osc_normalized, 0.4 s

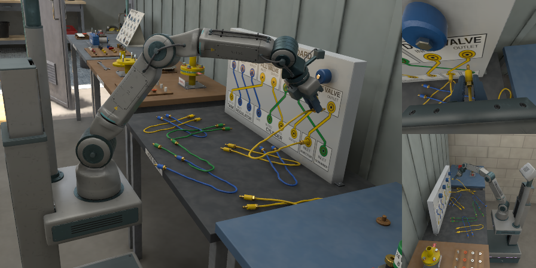R 658 -331 252, 64 -3 -77, -5 -100 -1, 16. Base. Camera -189 -1175 604, 44 82 -37, 89 -46 4

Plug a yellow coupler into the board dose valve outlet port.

[0.000, 0.000, 0.000, 0.000, 0.000, 0.000, 1.00, 0.000, 0.000, 0.000]
